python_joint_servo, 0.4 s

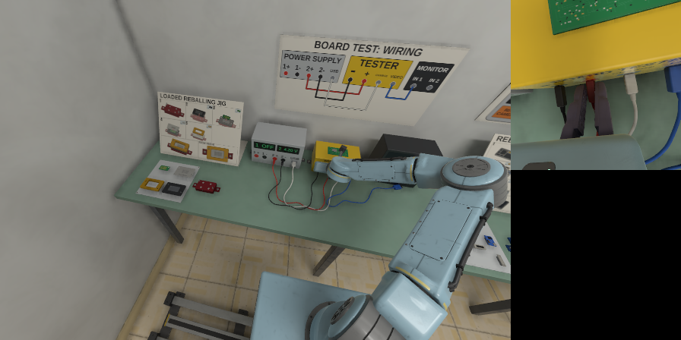R joints 39 72 58 109 -150 55 -95, 672 -10 53, 66 -1 -75, -2 -100 0, 12. Torso joints 523. Base. Camera 16 200 747, 64 13 -76, 20 -98 0
arm.servo_j([0.688, 1.255, 1.004, 1.906, -2.613, 0.954, -1.666])
arm.gripper.move(0.012)
torso.move(0.523)
base.move(0.000, 0.000, 0.000)

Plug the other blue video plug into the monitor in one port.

arm.servo_j([0.715, 1.209, 1.021, 1.959, -2.597, 0.959, -1.655])
arm.gripper.move(0.025)
